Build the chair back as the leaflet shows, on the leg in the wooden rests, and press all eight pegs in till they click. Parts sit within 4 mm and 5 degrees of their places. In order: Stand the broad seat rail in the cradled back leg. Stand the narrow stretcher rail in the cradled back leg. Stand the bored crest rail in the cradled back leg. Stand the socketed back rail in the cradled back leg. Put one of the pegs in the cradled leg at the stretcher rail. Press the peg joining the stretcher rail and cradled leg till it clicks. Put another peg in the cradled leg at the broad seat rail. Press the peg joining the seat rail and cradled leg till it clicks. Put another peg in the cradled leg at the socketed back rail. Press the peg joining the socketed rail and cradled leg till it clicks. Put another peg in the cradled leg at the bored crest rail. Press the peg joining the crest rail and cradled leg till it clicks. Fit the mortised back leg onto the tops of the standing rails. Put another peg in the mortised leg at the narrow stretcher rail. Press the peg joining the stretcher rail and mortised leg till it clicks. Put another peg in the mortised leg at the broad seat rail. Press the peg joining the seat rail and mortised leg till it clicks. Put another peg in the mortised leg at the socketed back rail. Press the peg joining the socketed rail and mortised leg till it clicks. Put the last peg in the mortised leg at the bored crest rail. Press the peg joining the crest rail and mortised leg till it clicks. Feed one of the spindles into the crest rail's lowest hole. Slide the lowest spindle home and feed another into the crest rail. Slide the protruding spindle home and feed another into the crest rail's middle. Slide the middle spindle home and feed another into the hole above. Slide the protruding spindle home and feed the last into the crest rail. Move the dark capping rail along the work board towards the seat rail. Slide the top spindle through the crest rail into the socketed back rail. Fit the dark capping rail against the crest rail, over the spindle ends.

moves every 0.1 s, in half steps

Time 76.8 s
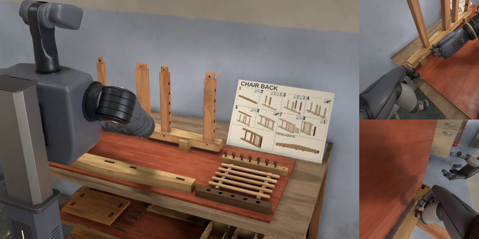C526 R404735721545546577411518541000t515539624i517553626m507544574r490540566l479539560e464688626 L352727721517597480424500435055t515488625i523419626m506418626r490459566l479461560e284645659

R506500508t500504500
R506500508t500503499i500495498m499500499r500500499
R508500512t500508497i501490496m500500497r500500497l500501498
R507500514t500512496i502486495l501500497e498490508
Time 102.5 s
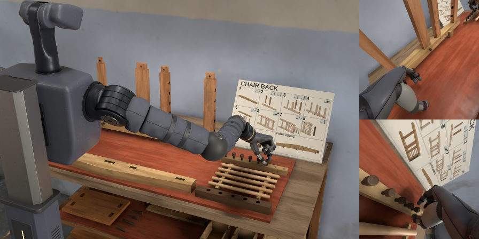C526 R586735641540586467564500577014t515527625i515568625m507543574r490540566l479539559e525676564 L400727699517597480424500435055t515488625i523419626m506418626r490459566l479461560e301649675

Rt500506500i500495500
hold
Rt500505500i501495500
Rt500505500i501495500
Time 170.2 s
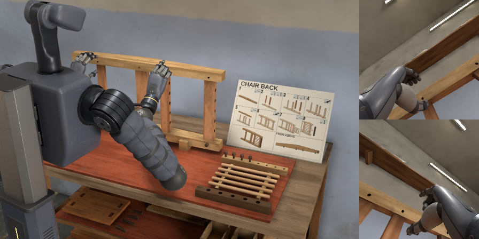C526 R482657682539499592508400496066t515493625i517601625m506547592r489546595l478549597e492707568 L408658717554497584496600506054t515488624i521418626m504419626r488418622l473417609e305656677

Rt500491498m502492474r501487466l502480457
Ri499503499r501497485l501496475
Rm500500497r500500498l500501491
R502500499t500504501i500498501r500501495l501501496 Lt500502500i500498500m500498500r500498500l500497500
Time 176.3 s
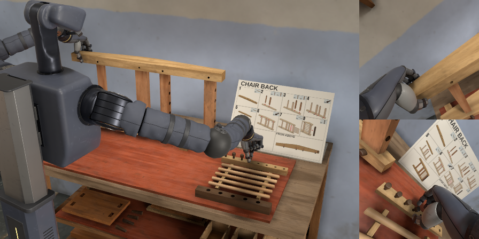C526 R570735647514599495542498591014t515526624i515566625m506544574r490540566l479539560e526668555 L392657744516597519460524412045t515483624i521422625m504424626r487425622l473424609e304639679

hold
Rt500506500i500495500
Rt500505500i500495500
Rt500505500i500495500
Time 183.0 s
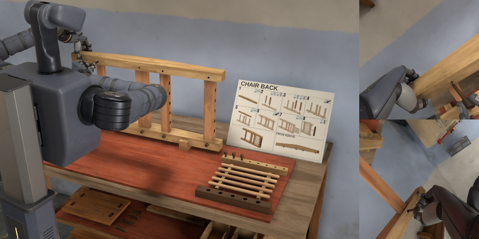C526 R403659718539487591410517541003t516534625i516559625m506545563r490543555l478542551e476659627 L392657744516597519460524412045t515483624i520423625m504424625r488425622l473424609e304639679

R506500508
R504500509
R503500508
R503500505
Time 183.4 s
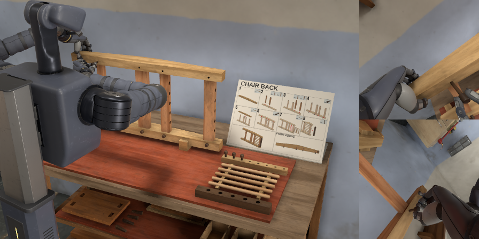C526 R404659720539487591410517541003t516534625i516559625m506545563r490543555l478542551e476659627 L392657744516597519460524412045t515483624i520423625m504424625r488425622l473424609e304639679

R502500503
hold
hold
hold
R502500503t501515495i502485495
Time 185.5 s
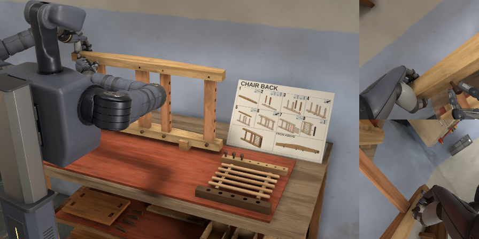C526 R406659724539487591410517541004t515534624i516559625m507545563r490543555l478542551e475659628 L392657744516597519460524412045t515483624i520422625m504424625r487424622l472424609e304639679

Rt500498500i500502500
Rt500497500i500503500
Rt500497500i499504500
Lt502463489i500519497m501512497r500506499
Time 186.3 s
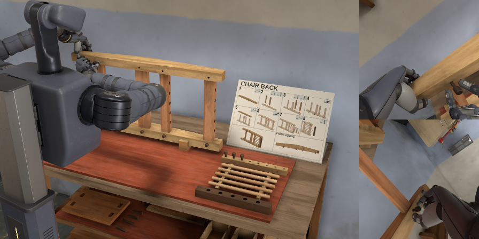C526 R406659725539487591410517541010t515529624i515565626m507543568r490541561l478540555e475659628 L392657744516597519460524412045t515483624i521423626m504424625r487425622l472424609e304639679

R493500486r500500503 Lt501465490i500517497r501505499
R489502476t500504500i500495500m500500505r500499504l501499504 Ll500502500
R488502474t500505500i500494500 Lm500511497
R491502479t500505500
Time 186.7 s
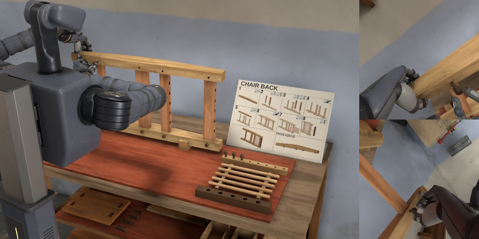C526 R404660720539487591410517541004t515533624i515560626m507543574r490540566l479539560e475660627 L392657744516597519460524411045t515483624i521422626m504424625r488425622l473424609e304639679

R494500487t500505500i501494500e498496501
Rt500504500i501494500
Rt500504500i501494500
Rt500505500i501494499
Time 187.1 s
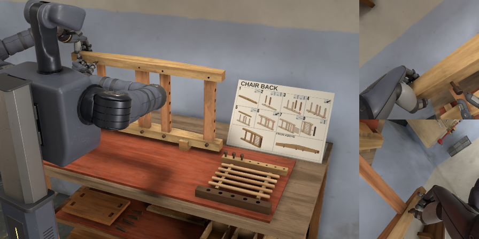C526 R403660719539487591410517541000t515537624i516554626m507543574r490540566l479539560e475659627 L392657744516597519460524412045t515483624i521422626m504424625r488425622l473424609e304638679

R501500502t500505500
R502500503t500505500
R504498507t500504499i500496499m500500499l500500499
R506498508t501505498i501494498m500500497r500500498l500500498
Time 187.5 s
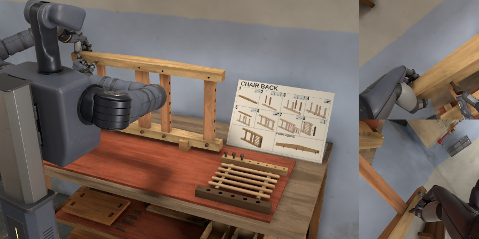C526 R404660720539487591410517541000t515540625i516552626m507544574r490540566l479539560e475659627 L392657744516597519460524411045t515483624i521422626m504424625r488425622l473424609e304638679

R506498508r500500497l500500497
R504500509m500500497
R505500511t501508497i501491497m500500497r500500497l501501498
R508500512t501512496i502488496m500500497r500500497l501501497
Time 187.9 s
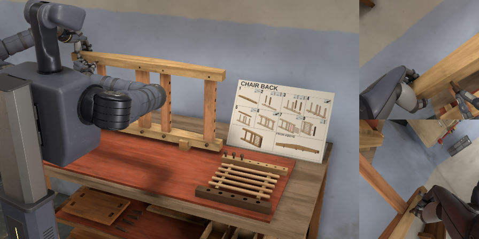C526 R404660722539487591410517541000t515540624i517550625m507544570r490540562l479539557e475659627 L392657744516597519460524411045t515483624i521422626m504423626r488424622l472423609e304638679

R509498513m500500497
R511498517m500500497r500500497l500500498 Lt502465490i500519496
R511500517t502511497i501491497m500500497r500501497l500500498
R512500518t501509498i500494498r500501498l500501498
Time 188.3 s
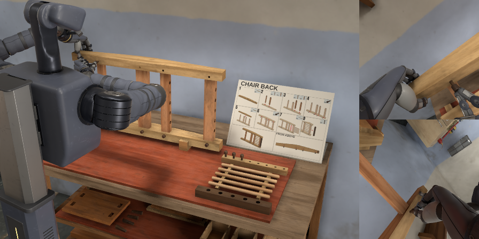C526 R405660723539487591410517540000t514540625i517549625m507544566r490540559l479540553e475659627 L392657744516597519460524412045t515481624i521420626m504422626r488422622l472422609e304638679

R513500520t501508498i500495498r500502499l500501499 Lt502465488i499523495m501515496
R513500520t501506499i500498500m500500502r500501502l500500502 Ll501504500
R512498518t501505499i500499500m500500504r500500504l500499504 Lt502464488
R512498518t502506498i501498499m500500506r500499505l501499504 Lt502463488
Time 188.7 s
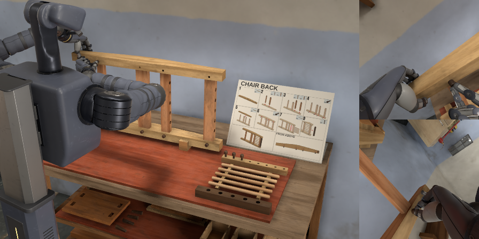C526 R406660726539487591410517541000t513540625i517551625m507543569r490541561l478540556e475659628 L392657744516597519460524412045t515481624i520420626m504422626r488423622l473422609e304638679

R511498517t502515495i502488495m500500501r500500501l501500500
Rt503515495m500500497r500500497l501501498
Rm500500497r500500497
Ri503486495m500500497r500500497l500500498
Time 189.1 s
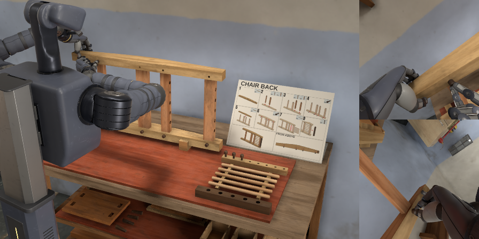C526 R406660726539487591410517540000t513541625i517550625m507544567r490541560l479540554e475658628 L392657744516597519460524412045t515481624i520420626m504422626r488422622l473422609e304638679

Rm500500497r500501497l500500498
R508500509t503518493i502482492 Lt501472492i500518497m500512497r500506499l501503500
R500500493t505531486i501473485m500501498l500501499 Lt500490498i500506499m500504499r500502500l500501500
R493500471500502500500t507536481i501469480m500501500 Lt500501500i500499500m500499500r500499500l500499500
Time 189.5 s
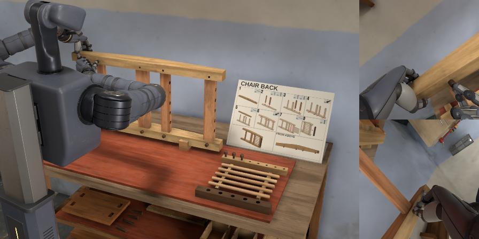C526 R406660725540487591411517541000t510542624i519548625m507544564r490542557l478541552e475659628 L392657744516597518460523411047t515484624i520421626m504422626r487423622l473422609e304638679

R502504448499504506500t507525488i501476486m500500502r500500502l500500501e516512492 Lt500501500i500497500m500497500r500497500l500497500
R525514436494510513500t507499498i499506500m500500506r500500504l501498503e531524482 Lt500501500i500495500m500495500r500495500
R556524444492516520500t506476505i497525506m500499505r500499508l501498505e542534472 Lt500502500i500495500m500495500r500495500l500495500
R578530455489518524500t505475505i496530506m500499507r500499506l500499503e551536464 L503496501t500513500i500489500m500489500r500489500l500489500
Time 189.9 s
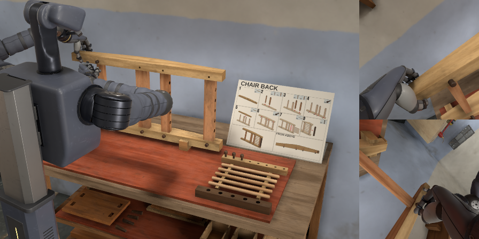C526 R414664712548496588413509548000t508547620i519542619m507544569r490541563l479539556e481664624 L392657744516597519460524412054t515485624i520415626m504417626r487418622l473417609e304639679

R589534460488520525500m499500505r500499504l500500502e553540457 L503480501t500520500i500482500m500483500r500483500l500484497
R589534460489520527500t506485503i497519504l500500502e552536456 L508462497t500519500m500485500r500485500l500486496
R588532459491520525500r500500501 L535462484t500511500i500494499r500490499
R589530457489520524500m500500501l500500502 L566474473
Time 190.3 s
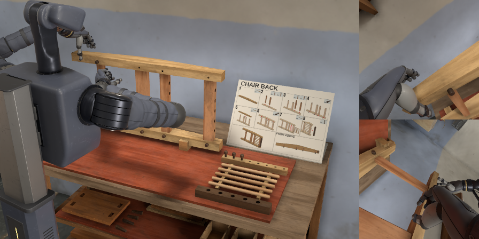C526 R433672703559513580420497560014t515527624i515567626m506544574r490540566l479539558e493671614 L397651741516597519460524412091t515506624i520400626m504401626r487401622l473401605e307638682

R590532459488520525500 L588488466
R590534462489520527500 L595496463e563492537
R587532461491520525500 L595500463m500500499
R587530461489520524500e543512442 L594500461
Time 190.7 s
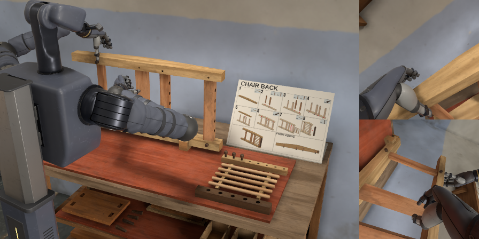C526 R453680694565532569431488571015t515526624i515567626m506544574r490541566l478539559e503678601 L418650733516597519460524412090t515506625i520400625m504400625r487400621l473401605e322636690

R587532461488520525500e544506440 L593500462
R589532460488520525500e542506436 L589500465t500497500i501504500m500504500r500504500l500502501
R589532460489520524500e538508434 L574504470t500492501i500505501m500503500
R590530462489520524500e538504431 L552508477t500498500i500503500m500503500
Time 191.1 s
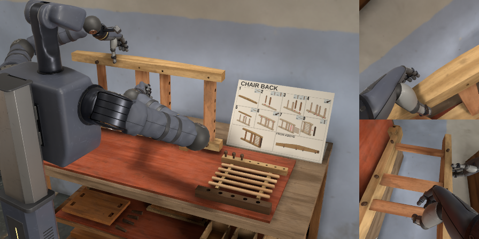C526 R473688685567550556445482582015t515526624i515567626m506544574r490541566l478539559e512679587 L436650726516597519460524411082t515501625i521404626m504403625r487403621l473402606e339635696

R588530463489518524500e535496434 L528518488t500491501i500505501m500503500
R587532461488518525500e534490432 L509526496t501481501i500510501m500506501
R587532461489520527500e531488434 L502530499t500502499i500499499m500500501
R590530462491520525500e526484435 L499526498i500500499m500504500r500505500l500503501
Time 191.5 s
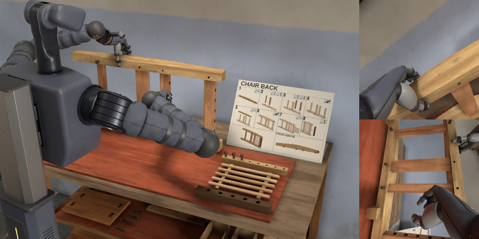C526 R492695675562567542461480590015t515526624i515567626m506544574r490541566l479539559e519677572 L438656725516597519460524412073t515494626i521407626m504406626r487404621l473403606e342637696

R593532462489518524500 L499518498i500497499m500511499r500513500l500510503
R592532461488518525500 L500504500m500511499r500513500
R589532460488520525500 Lt500499500i500502500m500499500r500505500l500505502
R590530462489520524500 Lt501481501i500512501m500499500
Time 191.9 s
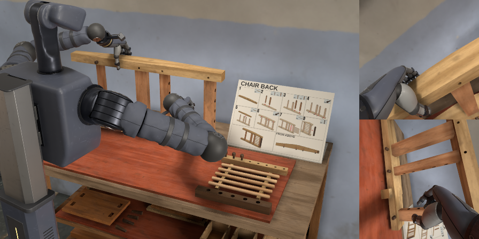C526 R512703666553581527479482596015t515526624i515567626m506544574r490541566l479539559e524673558 L438657725516597519460524412076t515501624i521407625m504413625r487415621l473411609e342638696

R592532461491518525500 Lt502462498i500521500m500504500r500499500l500501500
R592534461489518527500 L500500500t503453491i500525498m500512498r500506500l500502500
R593532462488520525500 Lt503459491i499524497r500507500
R593532462489520524500 Lt503458490i499526497m500513498r500508500l500503501
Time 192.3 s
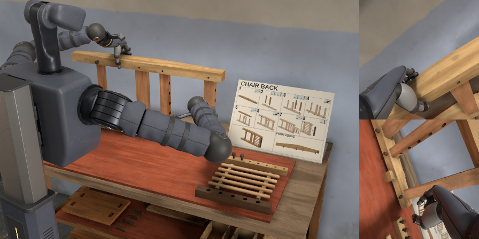C526 R532711657539591513496488599015t515526624i515567626m506544574r490541566l479539559e526668548 L438657725516597519460524412064t515492625i521413625m504414625r487414621l473412609e342638696

R592534461489518524500
R592534461488518525500e507478486
R594534464491518525500 Lt503457490l500501500
R590538469491518523500
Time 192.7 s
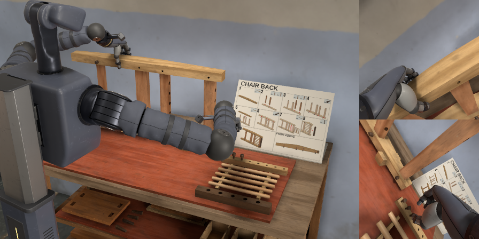C526 R552719648521598502511496599015t515526624i515567626m506544574r490541566l479539559e527664545 L438657725516597519460524412064t515492625i520413625m504414625r487415621l473414610e342638696

R573550490492514517500
R552556513495508511500
R530546523498504504500
R513530520
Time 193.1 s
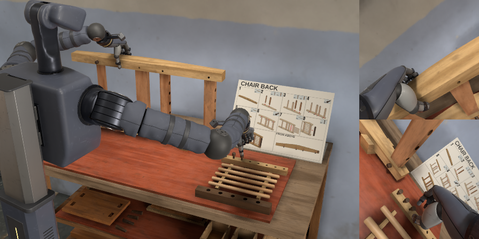C526 R562729650514599497517500599015t515526624i515567626m506544574r490541566l479539559e526668553 L438657725516597519460524412063t515492625i520413625m504414625r487415621l472413609e342638696

R505516511
L499500498502500499500
L500500500
R500500500
hold
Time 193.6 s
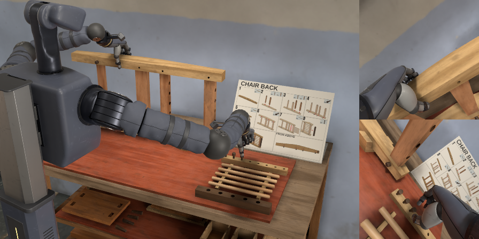C526 R562731651515599497517500599015t515526624i515567626m506544574r490541566l479539559e526669555 L438657725516597519459524412063t516492625i520413625m504414625r487415621l472413609e342638696

hold
R500510500 Lt501457490l500502500
R500518500
R500520500
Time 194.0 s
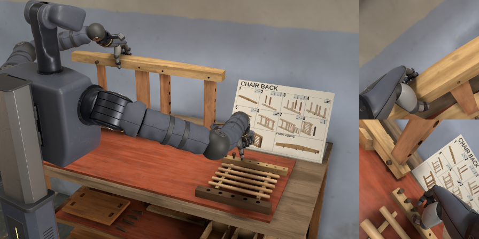C526 R562733651515599497517500599015t515526624i515567626m506544574r490541566l479539559e525670555 L438657725516597519459524412063t515492625i520413625m503414625r487415621l472414609e342638696

R500516500
hold
R500502500 Ll501503501
Rt500505500i500495500
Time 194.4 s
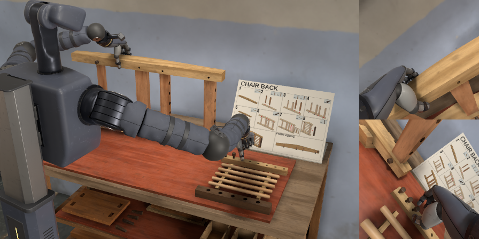C526 R562735651515599497517500599014t515526624i515567626m506544574r490541566l479539559e525671556 L438657725516597519460524412063t515492625i520413625m503414625r487415621l473414609e342638696

Rt500506500
Rt500506500i500494500 Ll500501500
Rt500505500i500494500
Rt500505500i500494500
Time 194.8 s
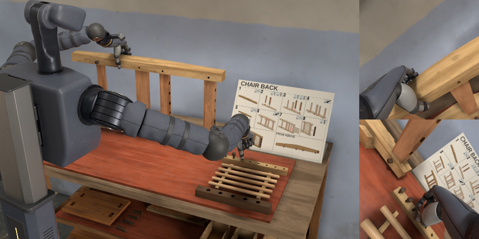C526 R562735651515599497517500599005t515533625i515560626m506544574r490541566l479539559e525671556 L438657725516597519460524412063t515492625i520413625m503414625r487415621l472414609e342638696

Rt500505500i501495500
Rt501503499i501496499
Rt501507497i502491496m500500498r500500498l500500499
Rt501511496i502488495m500500497r500500497l501500497
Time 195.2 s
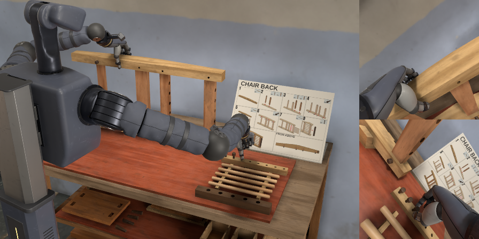C526 R562735651515599497517500599003t515533624i516558625m506544574r490541565l478539559e525671556 L438657725516597519460524412063t515492625i520413625m503414625r487415621l472414609e342638696

hold
Rt501512496m500500497r500500497
Rm500500497r499500497l501501498
Rm500500497l501500498
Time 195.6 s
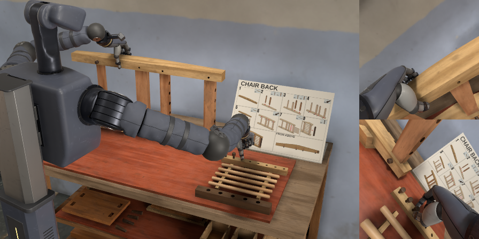C526 R562735651515599497517500599002t515534624i516558625m506544570r490541561l479540556e525671556 L438657725516597519460524412063t515492625i520413625m503414625r487415621l472414609e342638696

R500496500m500500497r500500497l500500498
R500480500m500500497l500500498
R499462498
R496450493m500500497r500501497l500501498
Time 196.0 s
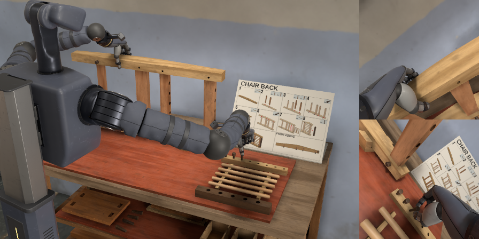C526 R562730651515599497517500599002t515534624i516558625m506544567r491540559l479540553e526669555 L438657725516597519460524412063t515492625i520413625m503414625r487415621l472414609e342638696

R493448486
R482452462
R467456443502498499500m500501497r499501499l500501499e509464427
R443454454507496493500
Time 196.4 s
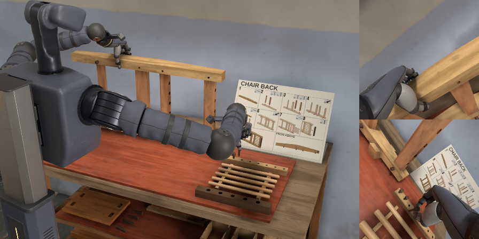C526 R557719642517599499516498599003t515534624i516558625m506545564r490542557l478541552e528663544 L438657725516597519460524412063t515492625i520413625m503414625r487415621l472414609e342638696

R423450479514492486500
R414452504520488480500t502511497r500502499l500501499
R413456521522486478500
R413460531523486477500
